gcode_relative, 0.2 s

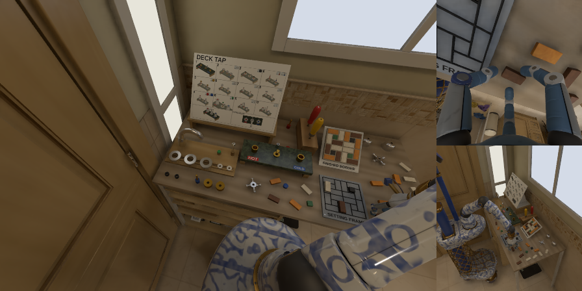R 375 -395 26, 0 1 -100, -6 -100 -1, 45, tips 0 -31 146, 26 15 147, -27 16 147. Base. Camera 12 170 752, 58 15 -80, 25 -97 0

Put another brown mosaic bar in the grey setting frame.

G91 G1 X-0.5 Y0.0 Z-3.2 A0.0 B0.0 C0.0 S40.4
M100 (thumb) 0.0 1.3 -0.5
M100 (index) -0.8 -1.5 0.8
M100 (middle) 1.6 -1.0 0.0
